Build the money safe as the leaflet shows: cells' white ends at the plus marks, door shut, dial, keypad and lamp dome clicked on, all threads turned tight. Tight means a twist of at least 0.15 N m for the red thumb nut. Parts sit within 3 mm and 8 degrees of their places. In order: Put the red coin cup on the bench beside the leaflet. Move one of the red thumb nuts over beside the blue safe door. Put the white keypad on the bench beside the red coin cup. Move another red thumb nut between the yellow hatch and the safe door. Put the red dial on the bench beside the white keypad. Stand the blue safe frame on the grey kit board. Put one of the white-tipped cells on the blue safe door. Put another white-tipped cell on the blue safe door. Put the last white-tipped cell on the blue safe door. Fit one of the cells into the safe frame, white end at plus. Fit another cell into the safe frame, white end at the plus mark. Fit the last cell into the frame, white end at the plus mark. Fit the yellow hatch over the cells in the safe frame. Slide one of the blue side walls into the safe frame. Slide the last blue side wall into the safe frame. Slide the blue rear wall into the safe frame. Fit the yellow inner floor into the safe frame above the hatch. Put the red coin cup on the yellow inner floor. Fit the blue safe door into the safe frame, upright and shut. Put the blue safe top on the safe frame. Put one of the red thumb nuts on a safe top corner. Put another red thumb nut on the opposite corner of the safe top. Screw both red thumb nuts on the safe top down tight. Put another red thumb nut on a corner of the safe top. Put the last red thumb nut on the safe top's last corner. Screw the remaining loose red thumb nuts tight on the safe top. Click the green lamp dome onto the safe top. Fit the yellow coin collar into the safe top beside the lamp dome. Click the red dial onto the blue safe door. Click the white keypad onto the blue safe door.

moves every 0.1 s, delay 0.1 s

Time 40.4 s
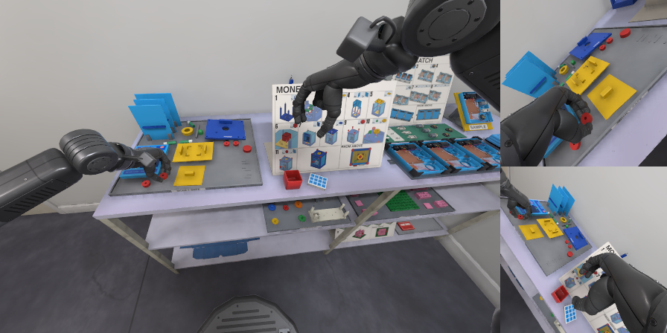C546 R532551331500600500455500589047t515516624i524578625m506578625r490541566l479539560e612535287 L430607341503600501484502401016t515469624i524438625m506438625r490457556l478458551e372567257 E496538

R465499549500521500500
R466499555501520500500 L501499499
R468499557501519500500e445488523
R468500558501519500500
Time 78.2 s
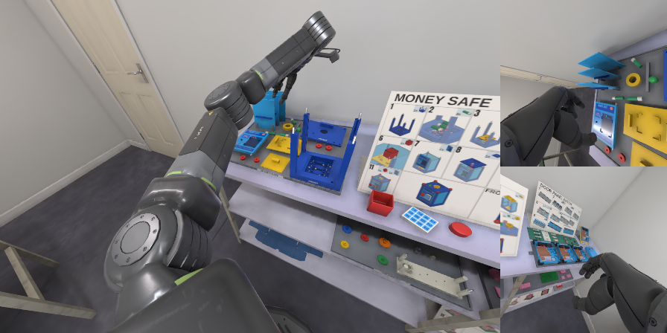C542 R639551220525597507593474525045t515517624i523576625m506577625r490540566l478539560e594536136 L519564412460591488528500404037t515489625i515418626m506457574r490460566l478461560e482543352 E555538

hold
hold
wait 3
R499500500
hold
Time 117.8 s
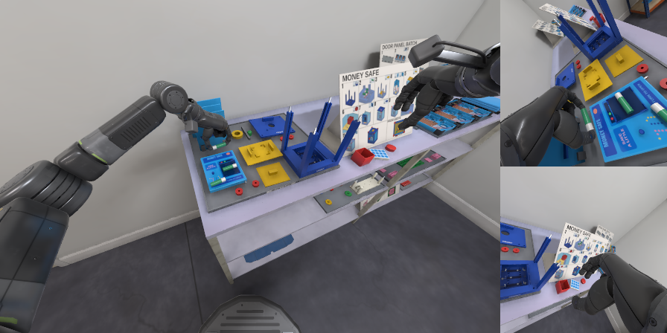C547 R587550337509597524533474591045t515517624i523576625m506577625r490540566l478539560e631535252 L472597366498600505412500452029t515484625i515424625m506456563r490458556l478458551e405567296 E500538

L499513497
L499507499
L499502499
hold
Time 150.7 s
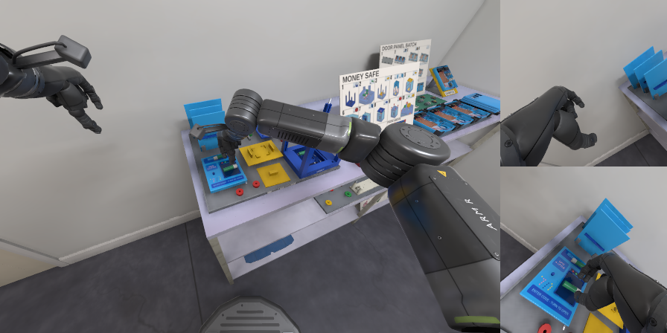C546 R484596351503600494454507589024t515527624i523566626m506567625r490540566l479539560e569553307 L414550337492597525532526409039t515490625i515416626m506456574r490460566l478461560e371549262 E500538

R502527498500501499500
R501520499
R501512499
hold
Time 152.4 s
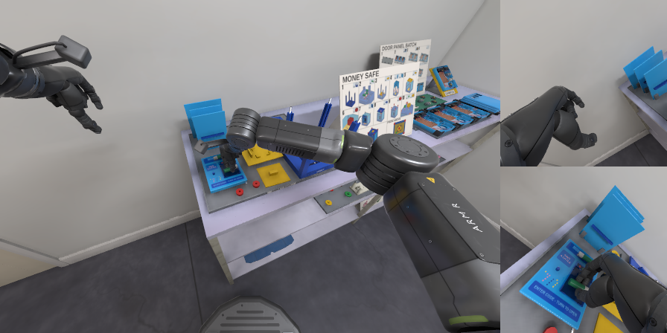C546 R484606350504600494455507589010t515533624i524557626m507558625r490540564l479539558e569559306 L414550337492597525532526409039t515490625i515416626m506456574r490460566l478461560e371549262 E500538

R500498499t501510497r500500497
R500494499r500500497l500500498
R501489499r500500497l500500498
R501481499
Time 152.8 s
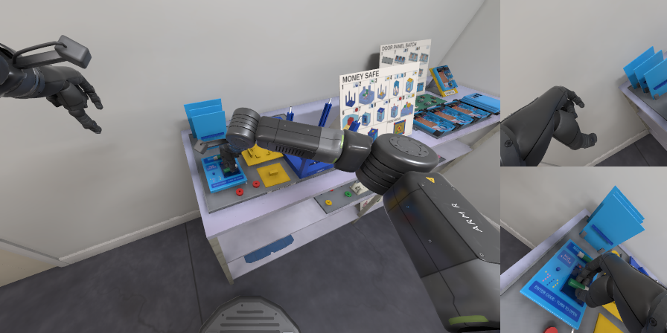C546 R484606350504600494455507589009t514533625i524556626m506558625r490540560l479540555e569559306 L414550337492597525532526409039t515490625i515416626m506456574r490460566l478461560e371549262 E500538

R501476499t502511497r500501498l500501498e500486501
R501480499e499487501
R501488499
Rr500501499l500501499
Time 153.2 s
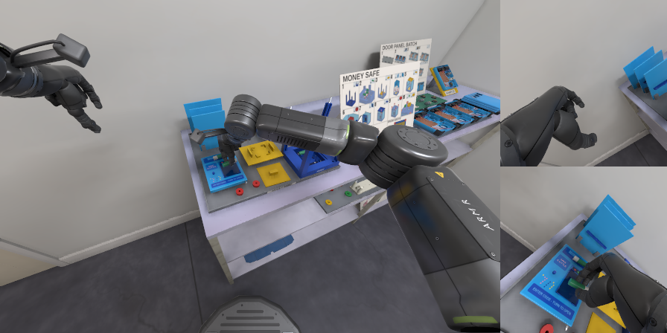C547 R484598350504600494455507589009t515533625i524556626m506558625r490540558l479540552e569554307 L414550337492597525532526409039t515490625i515416626m506456574r490460566l478461560e371549262 E500538

R501497500
hold
Rr499501499l500501499
hold
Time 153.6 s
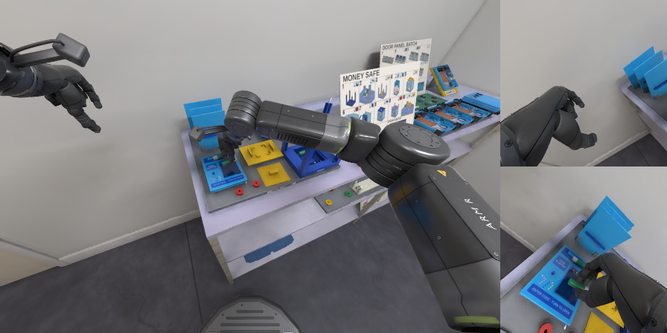C547 R484597350504600494455507589009t515533625i524556626m506558625r490541557l478541552e569553307 L414550337492597525532526409039t515490625i515416626m506456574r490460566l478461560e371549262 E500538

R509500495507501501500
R524503488519504503500
R538505482529506505500
R543506479533507507500
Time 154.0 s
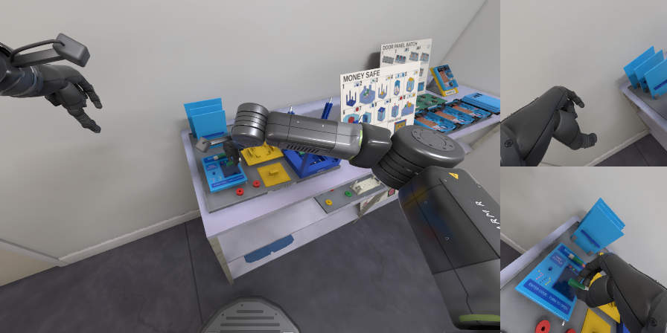C547 R492598348501599515459486590009t515533625i524556626m506558625r490542556l478542551e580555304 L414550337492597525532526409039t515490625i515416626m506456574r490460566l478461560e371549262 E500538

R541507479533506507500
R540508480533506506500
R540508481533507506500e532533478
R540508481533507506500e528534476
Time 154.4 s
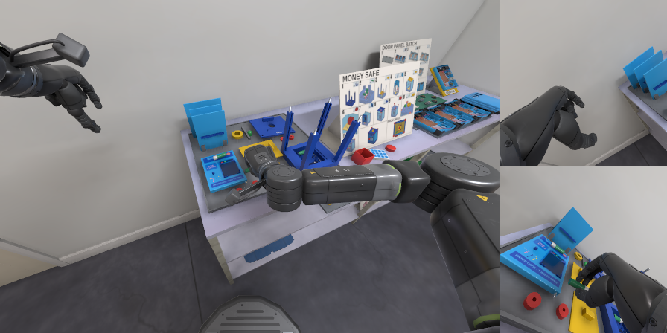C546 R505600343496585552468450580009t515533625i524556626m506558625r490542556l478542551e593564298 L414550337492597525532526409039t515490625i515416626m506456574r490460566l478461560e371549262 E500538

R541509482533507506500e526534474
R541510483532507506500e523532474
R542511485528505506500e524525472
R542511488522502505500e526514472
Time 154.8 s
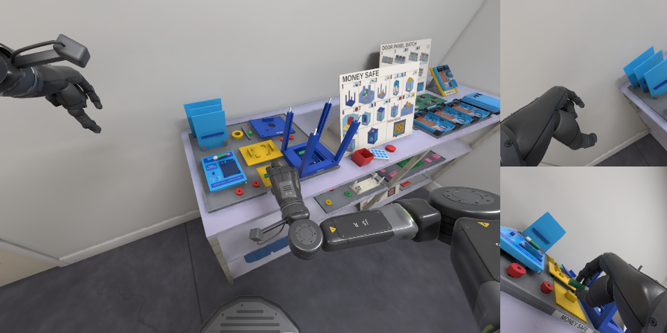C546 R520602337496555583480418553009t515533625i524556626m506558625r490542556l478542551e603576288 L413550337492597525532526409039t515490625i515416626m506456574r490460566l478461560e371549262 E500538

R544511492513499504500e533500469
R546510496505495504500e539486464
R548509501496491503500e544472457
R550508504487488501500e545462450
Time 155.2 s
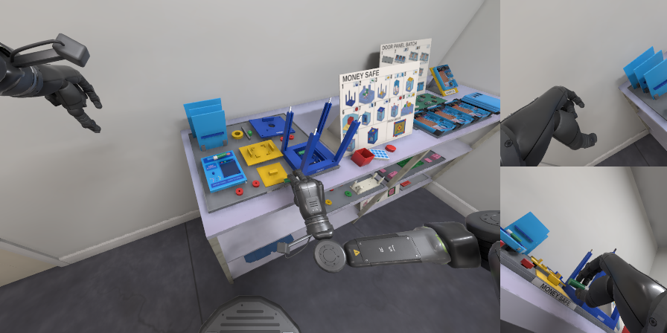C546 R537606335490542590484410540009t515533625i524556626m506558625r490542556l478542551e616578276 L413550337492597525532526409039t515490625i515416626m506456574r490460566l478461560e371549262 E500538

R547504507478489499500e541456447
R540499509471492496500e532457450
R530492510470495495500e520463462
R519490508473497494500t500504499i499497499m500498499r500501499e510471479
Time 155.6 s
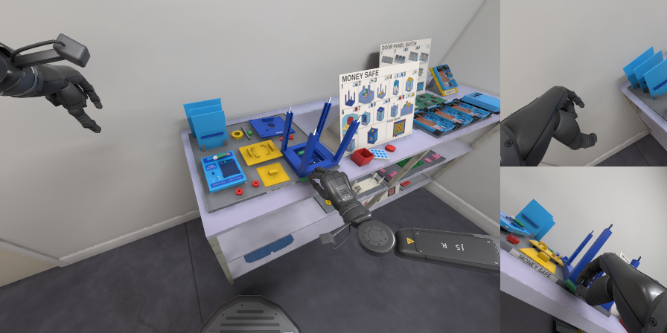C546 R553608338481567572476426562000t516541622i523552624m506554624r490542556l478542551e631562257 L413550338491597525532526409039t515490625i515416626m506456574r490460566l478461560e370549262 E500538

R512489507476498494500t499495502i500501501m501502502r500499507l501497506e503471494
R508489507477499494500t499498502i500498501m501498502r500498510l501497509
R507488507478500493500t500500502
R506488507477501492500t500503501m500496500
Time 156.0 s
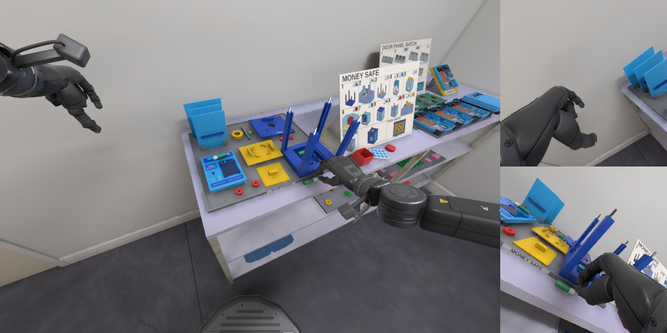C546 R559605340486587546469452582000t515539624i523552626m507553626r490540564l479539558e633550252 L413550337491597525532526409039t515490625i515416626m506456574r490460566l478461560e371549262 E500538

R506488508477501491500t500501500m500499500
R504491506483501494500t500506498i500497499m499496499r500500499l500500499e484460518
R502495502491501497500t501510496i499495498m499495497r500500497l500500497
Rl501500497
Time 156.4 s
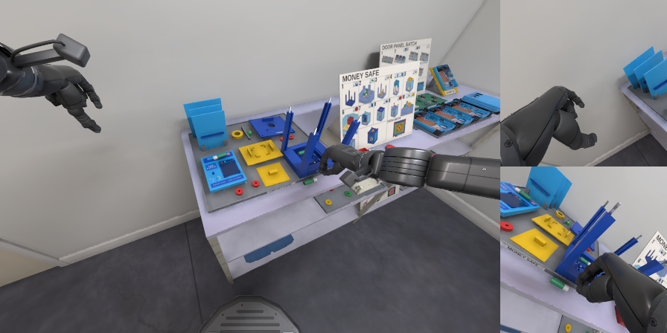C546 R561602341494597522467478592000t515541624i524550625m506550625r490540565l478539559e628533260 L413550337491597525532526409039t515490625i515416626m506456574r490460566l478461560e371549262 E500538

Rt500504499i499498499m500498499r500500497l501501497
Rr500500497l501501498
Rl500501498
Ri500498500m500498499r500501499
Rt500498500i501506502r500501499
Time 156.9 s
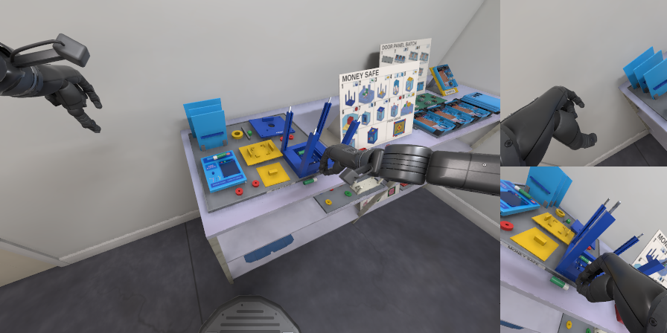C546 R561602341495598521467478592000t515541624i523550625m506550625r490540561l479540555e628533260 L413549337491597525532526409039t515490625i515416626m506456574r490460566l478461560e371549262 E500538

Rt500481503i501523504m498489484r500500501
Rt499468503i497541502m499487466r500500502l500499501
Rt500459500i492546498m500495456r500501503l501499503
Rt501466497i492533495r500501503l500499504
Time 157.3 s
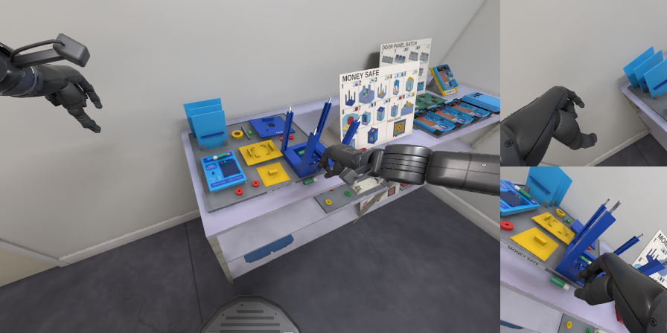C546 R561602341495598521467478592015t515525627i524571629m504539608r490541561l479540555e628533260 L413550337491597525532526409039t515490625i515416626m506456574r490460566l478461560e371549262 E500538

Rt501476495i495518495m501506484r500500502l500499504
Ri497508497r500500502l500500502
Rm500502497r500499501
Rr500499501
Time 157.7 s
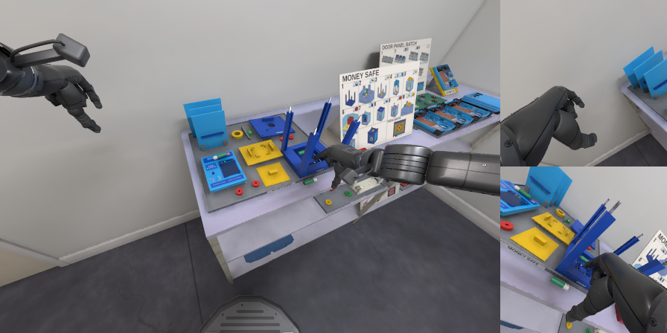C546 R561602341495598521467478592068t516490623i516602625m506543575r490541565l478539559e628533260 L413550337491597525532526409039t515490625i515416626m506456574r490460566l478461560e371549262 E500538

Rr500499501
hold
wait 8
R499489498499512502500t500503501i500501500e502508501
R497480496498524505500t500505502i500498501e502514504
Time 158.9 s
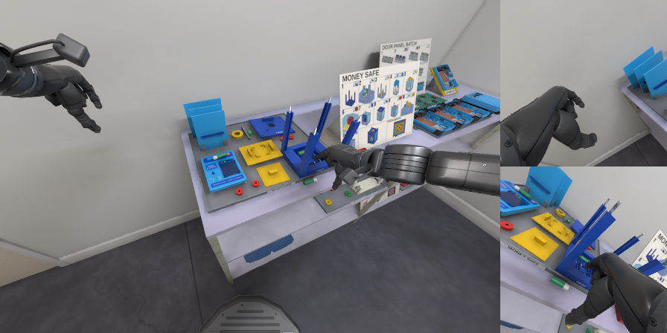C546 R561602341495598521468478592070t515488623i515603625m506544574r490540566l479539560e628533260 L413550337491597525532526409039t515490625i515416626m506456574r490460566l478461560e371549262 E500538

R496474494498531506500e498511510
R497474494498532506500t500506501
R496474494498531506500t500502500i500499500
R496474494497532506500t500505501i500497501m500500499r500500499l500500499
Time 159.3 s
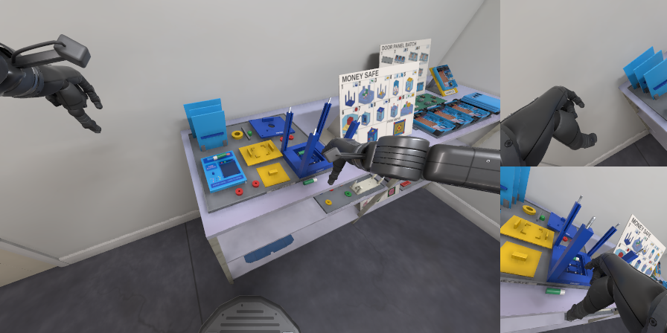C546 R560592340495598520514481597061t515495625i515598626m506544574r490540566l479539560e626535265 L413550338491597525532526409039t515490625i515416626m506456574r490460566l478461560e371549262 E500538

R496474494497532506500t500501500i500502500m501500500r500501500l501500500
R496474495497532506500t500504500i500498499r500501500e476474522
R496474495497532506500i500495499m500500501r500500501l500500501
R496473495497532505500t500505500i500494499
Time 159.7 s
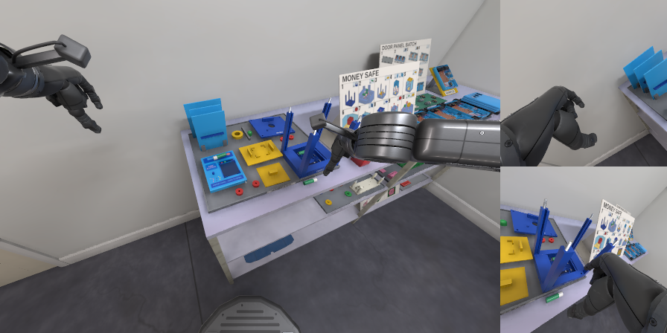C546 R558583338495598519550486586056t515498625i515594627m507544574r490541566l479539559e620529271 L413550337491597525532526409039t515490625i515416626m506456574r490460566l478461560e371549262 E500538

R496473494497532505500
R496474494497532506500t500506500i500495499
R497476495497530506500t500503500i500497500e476482513
R498480496498527505500t500503500i500496500e478479508
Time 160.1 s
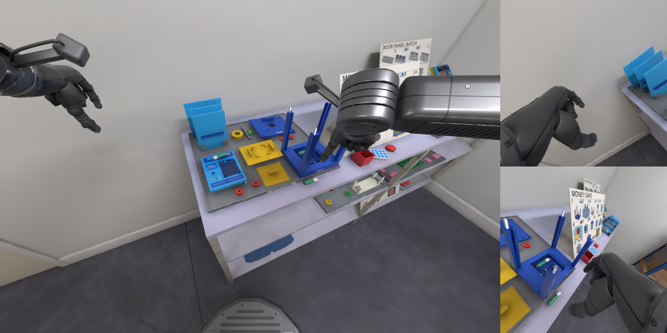C546 R557574335495598517582494557047t515503625i515588626m506544575r490540566l478539560e611521278 L413549337491597525532526409039t515490625i515416626m506456574r490460566l478461560e371549262 E500538

R498487496498522504500t500503500i500497500e479478504
R499495496498517503500e483481502
R500501498499510502500e489490502
R501502499t500503500
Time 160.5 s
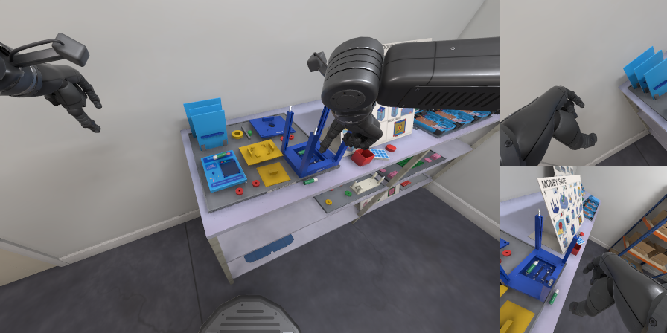C546 R556570334495598516595500532043t515506625i515584626m506544575r490540566l478539560e603513280 L413550337492597525532526409039t515490625i515416626m506456574r490460566l478461560e371549262 E500538

R501503499500501500500t500499500
Rt500502500i500495500m500500499r500500499l500500499
Rt499500500i500500499
Ri500499500
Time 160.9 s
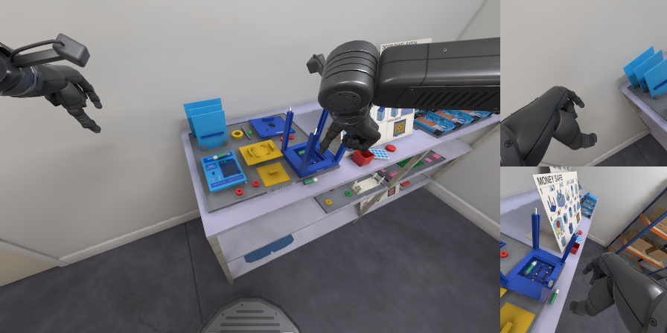C546 R556571334495598517595500530040t515508625i515582626m506544574r490540566l478539560e602513280 L413550337491597525532526409039t515490625i515416626m506456574r490460566l478461560e371549262 E500538

Rt500501500i500503500l501500500
R500511502500499500500m500500501
R498532507500498500500r500500501
R496551511500498500500e494520518
R495558513500498500500e491524521
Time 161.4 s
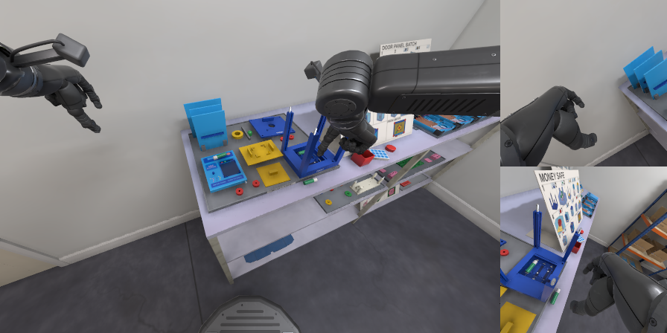C546 R556576336495599516595500531041t515508625i515584625m506544574r490540566l479539559e602515282 L413549337492597525532526409039t515490625i515416626m506456574r490460566l478461560e371549262 E500538

R496556511500498500500e492524519
R497551508e492523517
R498545505501498501500
R499541502501499501500
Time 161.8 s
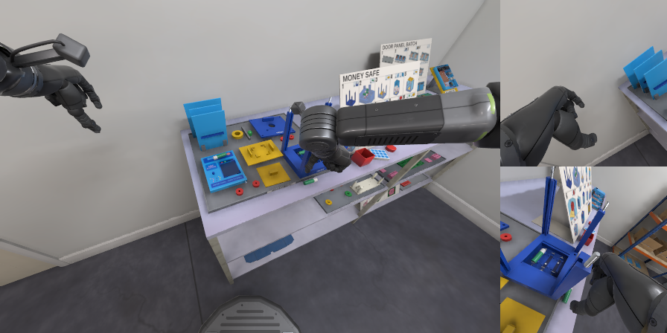C546 R554598340495599516594500534041t515509625i515584625m506544575r490540566l479539559e598524290 L413550337492597525532526409039t515490625i515416626m506456574r490460566l478461560e371549262 E500538

R501535500
R501526499
R501517499
hold
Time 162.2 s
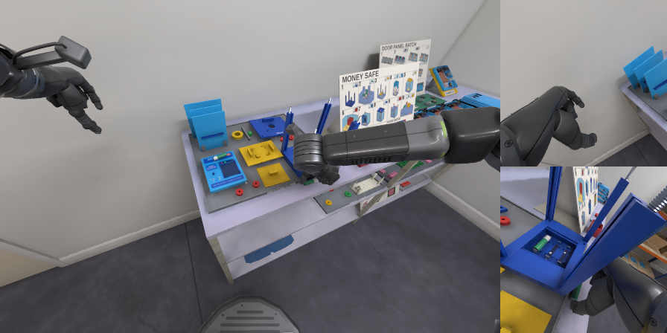C546 R554613341494598516594500534041t515509625i515584625m506544575r490540566l479539559e597532294 L413550337491597525532526409039t515490625i515416626m506456574r490460566l478461560e371549262 E500538

hold
hold
Rt500503500i500495500
hold
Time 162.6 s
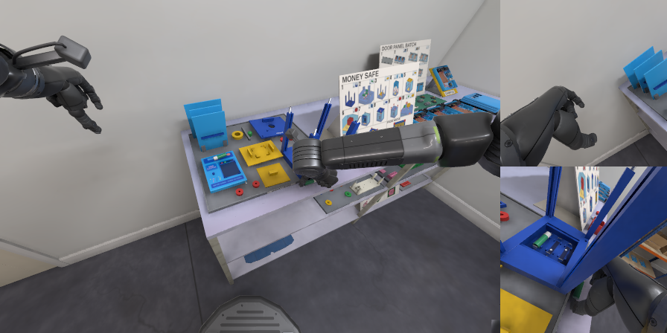C546 R554615341494598516594500534040t515509625i515584625m506544575r490540566l479539559e597534294 L413550337492597525532526409039t515490625i515416626m506456574r490460566l478461560e371549262 E500538

Ri500495500
Rt500503500i500495500
Ri500495500
Rt500503500i500495500
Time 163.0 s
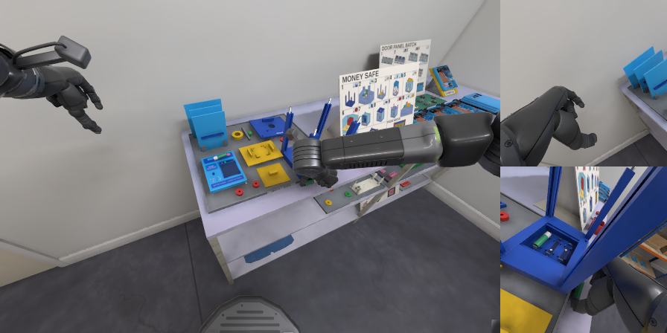C546 R554615341494598516594500534033t515512625i515577625m506544575r490540566l479539559e597534294 L413550337492597525532526409039t515490625i515416626m506456574r490460566l478461560e371549262 E500538

Rt500499500i499500500
Rt500504499i500495499m500500499r500500499
Rt501510499i501490499m500500497r500500497l500500498
Rt501515498i502486497
Rm500500497r500500497l500500497
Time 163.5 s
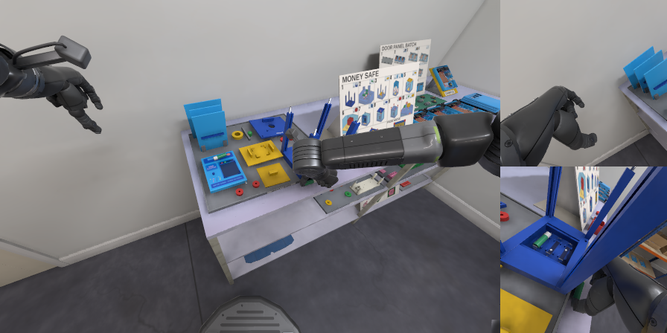C546 R554615341494598516594500534031t515513624i515575625m506544573r490540565l479539559e597534294 L413550337492597525532526409039t515490625i515416626m506456574r490460566l478461560e371549262 E500538

Rt501516498i502485497m500500497r500500497
R500498499m500500497r500500497l501501498
R500495499m500500497r500500497l501501498
R500492499m500500497r500500497l500501498
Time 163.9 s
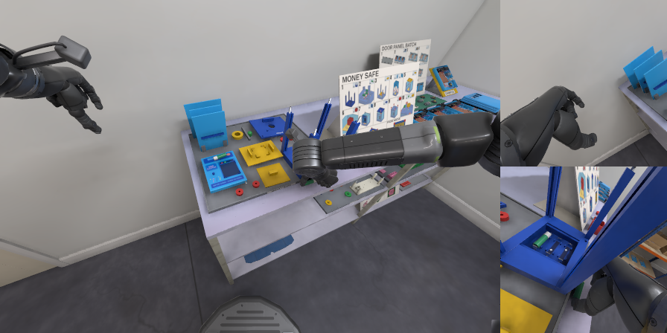C546 R554615341494598516594500534030t515514624i516574625m506544569r490540562l479540556e597534294 L413550337492597525532526409039t515490625i515416626m506456574r490460566l478461560e371549262 E500538

R498490498
R496488497m500500497r500501497l500500498e495491500
R494486496
R494487497m500500497l500501498
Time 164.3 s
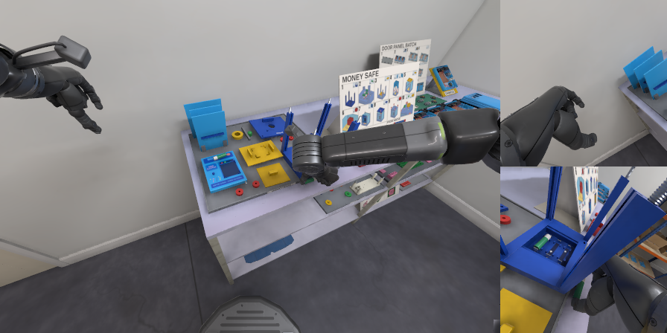C546 R553611341494598516594500534030t515514624i516574625m506544566r490540559l479541553e596531294 L413550337491597525532526409039t515490625i515416626m506456574r490460566l478461560e371549262 E500538

R496490498
Ri501485497m500501498r499501499l500501499
hold
R501499499
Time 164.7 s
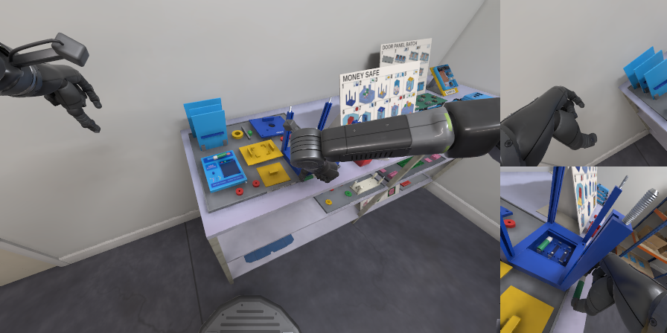C547 R551607340494598516594500534030t515514624i516574625m506544563r490541557l478542552e595529294 L413549337492597525532526409039t515490625i515416626m506456574r490460566l478461560e371549262 E500538

Rr500502499
hold
R499499498
R487497493
R472495488
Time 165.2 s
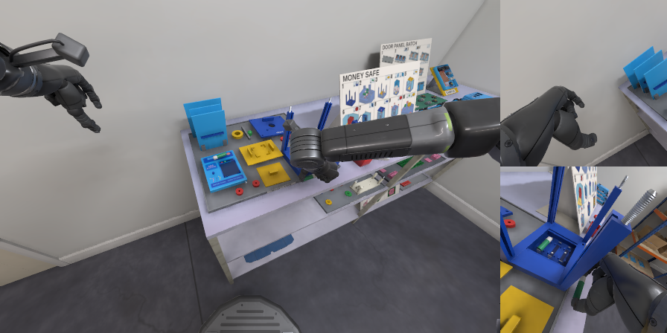C547 R550607340494598516594500534031t515514624i515574625m506545563r490543556l478542551e595529294 L413549337492597525532526409039t515490625i515416626m506456574r490460566l478461560e371549262 E500538

R463494485
R462494485
R465495490e469496511
R469495497
